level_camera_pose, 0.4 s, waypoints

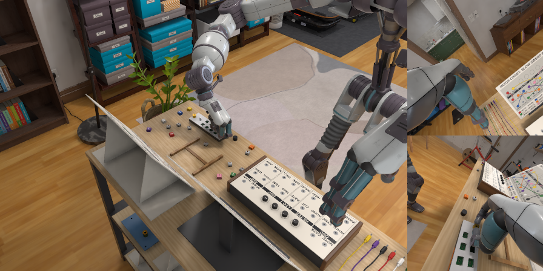R 57 913 1043, 0 100 2, 54 2 -84, 1, tips 23 42 133, 27 73 135, 9 54 84. L 262 453 369, 0 100 0, 86 0 51, 119, tips 22 14 152, 30 -130 154, 6 -130 154. Base. Camera 936, -1 66 75, 100 1 0
R514728511500600502554502416001t500500500i500500500m500500500 L566613342500600500586500551119t500500500i500500500m500500500 B500500500

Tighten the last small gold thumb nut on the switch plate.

R514728511500600500495500400000t502507497i501495497m500501496
